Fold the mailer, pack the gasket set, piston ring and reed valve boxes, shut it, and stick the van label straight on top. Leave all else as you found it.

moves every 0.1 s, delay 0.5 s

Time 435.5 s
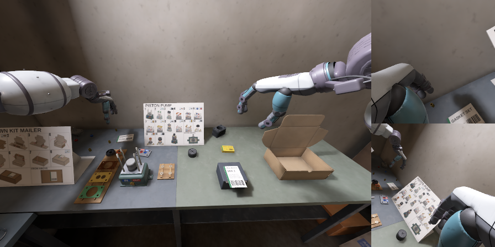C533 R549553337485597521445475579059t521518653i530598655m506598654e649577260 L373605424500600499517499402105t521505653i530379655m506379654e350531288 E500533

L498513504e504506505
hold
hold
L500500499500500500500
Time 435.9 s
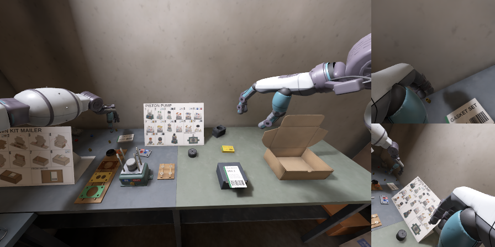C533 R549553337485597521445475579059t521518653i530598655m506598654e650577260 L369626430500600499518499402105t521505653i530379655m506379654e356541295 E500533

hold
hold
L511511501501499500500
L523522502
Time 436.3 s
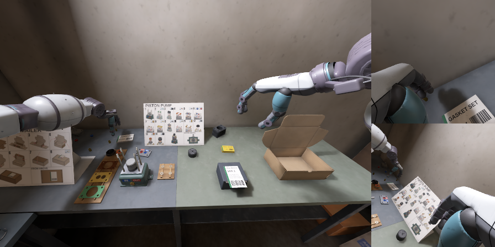C533 R549553338485597521445474579059t521518653i530598655m506598654e650577261 L368629431500600500518500402105t521505653i530379655m506379654e357543296 E500533

L529530502501499500500
L525529504501499501500
L517529502501499501500
L509528501e509509507
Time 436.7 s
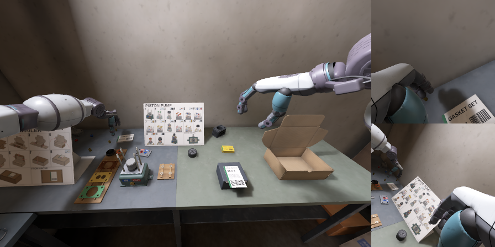C533 R549553337485597521445475579059t521518653i530598655m506598654e650577260 L369630431500600501519501402105t521505653i530379655m506379654e357543296 E500533

L503526500
L501523500
L500515500
L500506500
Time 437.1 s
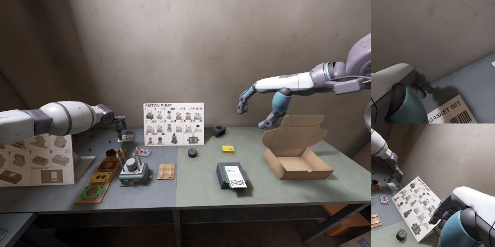C533 R549553337485597521445475579059t521518653i530598655m506598654e649577260 L379642432499600501520502402105t521505653i530379655m506379654e361548300 E500533

hold
Lm500499500
hold
Lt500496500i500503500m500504500
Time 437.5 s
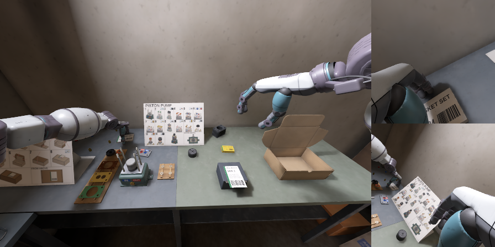C533 R549552337485597521445475579059t521518653i530598655m506598654e650577260 L380651432499600502520502402105t521505653i530379655m506380654e364552302 E500533

Lt500495500i500505500m500505500
hold
Lt500494501i500504500m500506501
Lt500493501i500504500m500506501
Lt500494500i500504500m500505500
Li500504500m500505500
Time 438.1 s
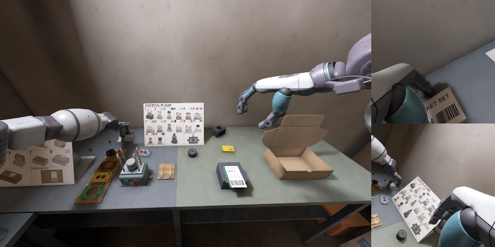C533 R549553337485597521445474579059t521518653i530598655m506598654e650577260 L380651432499600502520502402102t521504653i530382655m506381654e364552302 E500533

Lt501495500i500504500m500505500
Lt501494500i500504500m500505500
Lt500493500i500504500m500505500
Li500504500m500505500
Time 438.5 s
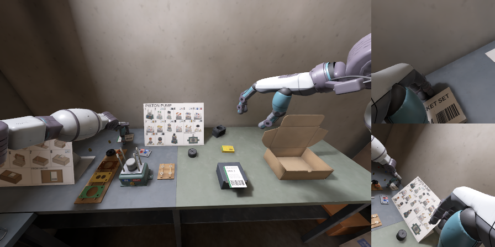C533 R549553337485597521445474579059t521518653i530598655m506598654e650577261 L380651432499600502520502402093t521500653i530387655m506386655e364552302 E500533

Lt500493501i500504500m500505500
Lt500493501i500505500m500505500
Lm500505500
Lt500495500i500505500m500505500
L499503501501500500500i500505500m500505500
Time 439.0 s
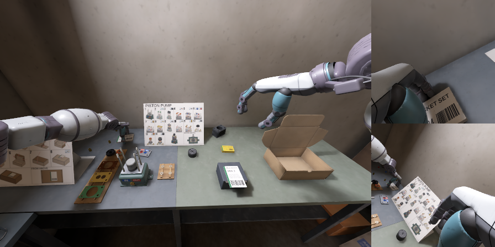C533 R549552337485597521445474579059t521518653i530598655m506598654e650577261 L380651432499600502520502402084t521496653i529393655m506391654e364552302 E500533

Lt501495500m500505500
Lt501499500i500505500m500501500
Li500505500m500499500
Lt500497500i501500500m500501500
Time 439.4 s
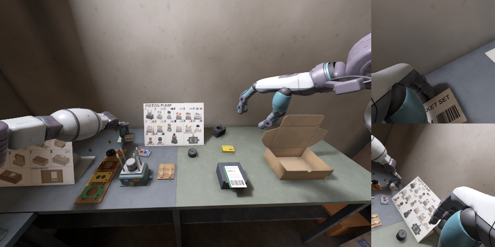C533 R549552337485597521445474579059t521518653i530598655m506598654e649577261 L380651432499600501520501402076t521494653i529397655m506397655e364552302 E500533

Lt501492500i500502499m500503499
Lt501487500i500505499m500504499
Lt501485500i500507499m500504499
hold
L500502501t501485500i500507500m500505500
Li500507500
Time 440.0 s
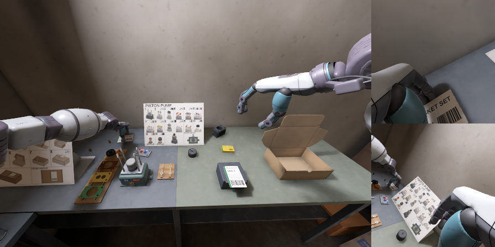C533 R549552337485597521445474579059t521518653i530598655m506598654e650577260 L380651432500600502520502402073t521494653i530401655m506400655e363552302 E500533

L500497501
L500488501
L500472501
L500454500e491475493
L499441499e490470492
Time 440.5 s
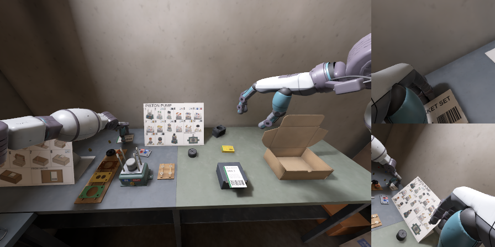C533 R549552337485597521445474579059t521518653i530598655m506598654e650577261 L380651432500600502520502402070t521492653i530403654m506402655e363552302 E500533

L500437499500501500500e490470490
L501439497499504500500e490473489
L502441495499507500500e489475487
L504440492500511500500e486477483
